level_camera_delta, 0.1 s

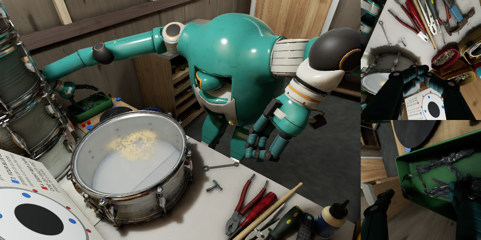R -532 556 892, 49 77 41, -59 64 -50, 113, tips 0 -65 149, 12 65 149, -12 65 149. L 137 350 288, -40 91 -7, 2 -6 -100, 0, tips 0 -1 139, 12 7 141, -12 1 145. Base. Camera 1378, -5 64 77, 100 7 0

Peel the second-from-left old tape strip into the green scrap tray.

R502505501501498498459t500525502i500480503m500482503 L499500500t500508503i500487507m500493503 B500500500
